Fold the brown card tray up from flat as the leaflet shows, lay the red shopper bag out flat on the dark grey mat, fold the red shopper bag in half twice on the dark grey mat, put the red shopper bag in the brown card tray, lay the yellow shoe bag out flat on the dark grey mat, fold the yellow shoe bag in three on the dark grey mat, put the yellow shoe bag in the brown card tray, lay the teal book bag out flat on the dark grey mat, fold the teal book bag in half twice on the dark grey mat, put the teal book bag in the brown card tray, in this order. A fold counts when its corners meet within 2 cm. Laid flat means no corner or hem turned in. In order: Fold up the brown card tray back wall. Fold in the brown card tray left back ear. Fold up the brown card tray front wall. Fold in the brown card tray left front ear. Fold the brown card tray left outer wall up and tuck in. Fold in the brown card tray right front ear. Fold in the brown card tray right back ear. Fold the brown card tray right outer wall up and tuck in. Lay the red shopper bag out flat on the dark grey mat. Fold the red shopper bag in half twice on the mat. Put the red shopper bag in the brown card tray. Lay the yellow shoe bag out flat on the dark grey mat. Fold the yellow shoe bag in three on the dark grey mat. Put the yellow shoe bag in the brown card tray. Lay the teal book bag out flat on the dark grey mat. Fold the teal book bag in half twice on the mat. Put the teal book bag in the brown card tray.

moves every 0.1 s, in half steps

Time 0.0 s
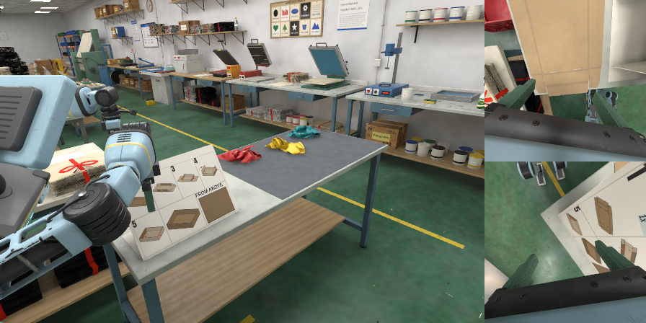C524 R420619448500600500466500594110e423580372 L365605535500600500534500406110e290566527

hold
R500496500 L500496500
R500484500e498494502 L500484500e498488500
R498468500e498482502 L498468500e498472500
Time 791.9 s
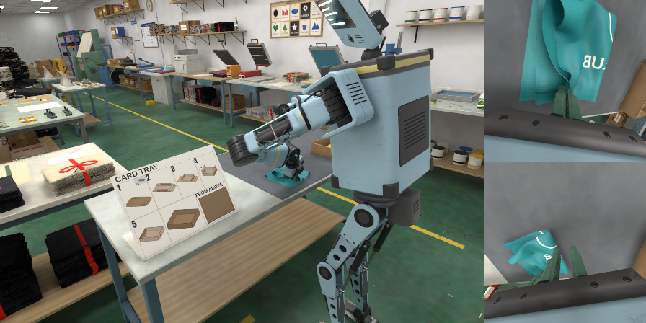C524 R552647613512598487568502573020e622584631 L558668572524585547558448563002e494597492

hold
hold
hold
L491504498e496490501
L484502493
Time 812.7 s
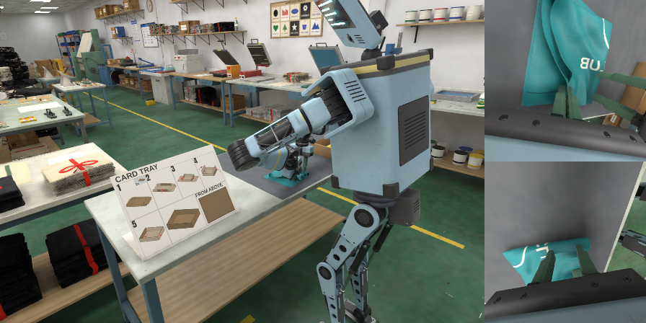C524 R564665586492599489580500440041e636601630 L556667572524582552557445561002e495599488

R510522508505500495500
R512520508505500495500
R509516506505500497500
R506512507507500496500
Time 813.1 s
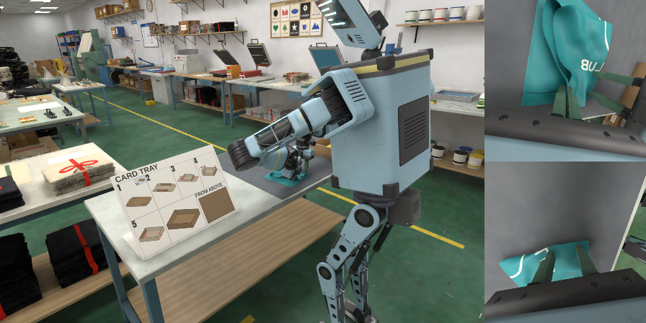C524 R566669588495600493580500440041e636603630 L556667572524582552557445561002e495599488

R503508504
hold
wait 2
R500502500
R500504500
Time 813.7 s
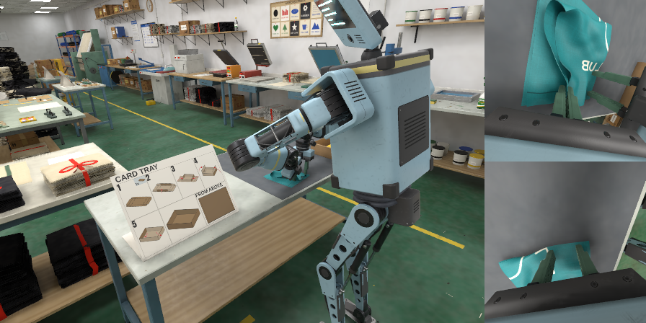C524 R567670588496600494580500440041e636603629 L556667572524582552557445561002e495599488

R500504500
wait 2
L495500497
L492498493
L490498490
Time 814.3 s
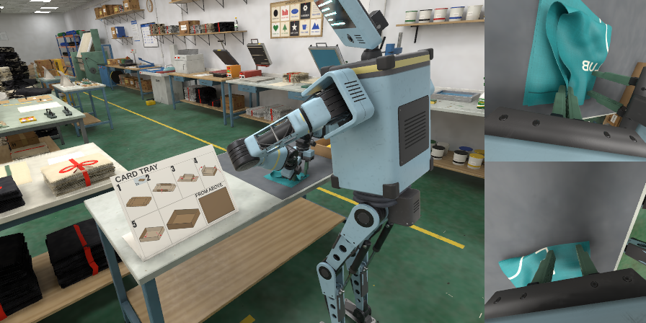C524 R567670588495600494580500440041e636603629 L555667572524582551557445561002e495599487

L490500490
L494502493
hold
hold
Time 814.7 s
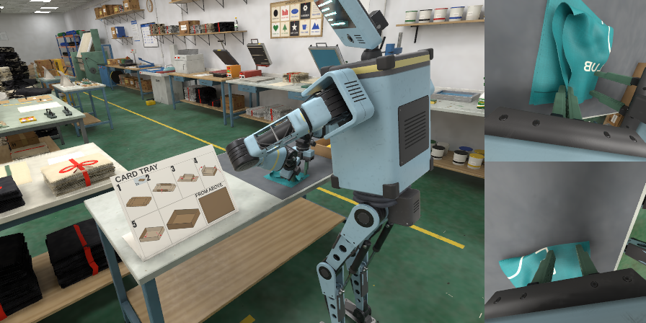C524 R567670588495600494580500440041e636603629 L554667570524582551557445561002e494598485

hold
L498498498500500500510
L498496498500500500512
L496496499
L495496495498500500504
